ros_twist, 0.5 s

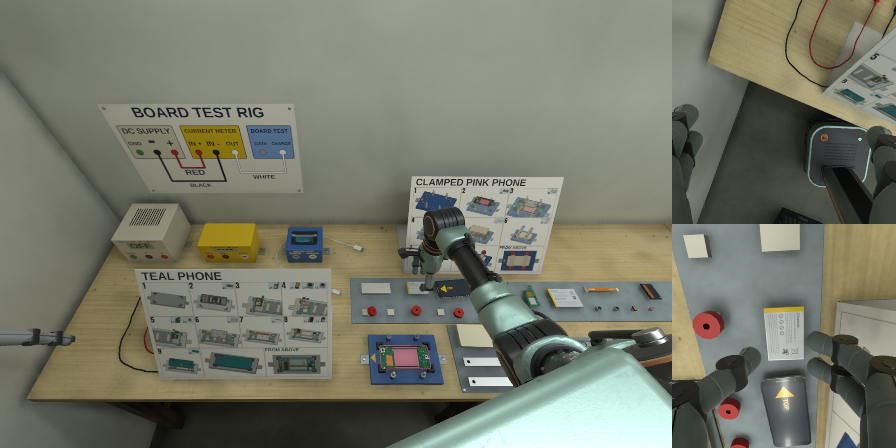R 480 -409 64, 0 1 -100, 94 -33 -1, 36, tips 0 -27 145, 12 26 147, -12 26 146. L 467 407 309, 17 0 -98, 0 -100 0, 126, tips 0 75 145, 12 -74 147, -12 -74 147. Base. Head -20 49. Camera 128 -27 833, 61 -22 -76, -34 -94 0

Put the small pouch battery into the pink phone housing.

right_twist: {linear: {x: 0.001, y: -0.001, z: -0.009}, angular: {x: 0.00, y: 0.00, z: 0.00}}
right_gripper: {position: 0.036}
right_thumb: {thumb_x: 0.000, thumb_y: 0.000, thumb_z: 0.000}
right_index: {index_x: 0.000, index_y: 0.000, index_z: 0.000}
right_middle: {middle_x: 0.000, middle_y: 0.000, middle_z: 0.000}
left_twist: {linear: {x: -0.001, y: 0.000, z: 0.000}, angular: {x: 0.00, y: 0.00, z: 0.00}}
left_gripper: {position: 0.126}
left_thumb: {thumb_x: 0.000, thumb_y: 0.000, thumb_z: 0.000}
left_index: {index_x: 0.000, index_y: 0.000, index_z: 0.000}
left_middle: {middle_x: 0.000, middle_y: 0.000, middle_z: 0.000}
cmd_vel: {linear: {x: 0.000, y: 0.000}, angular: {z: 0.000}}
head: {pan: 0.00, tilt: 0.00}
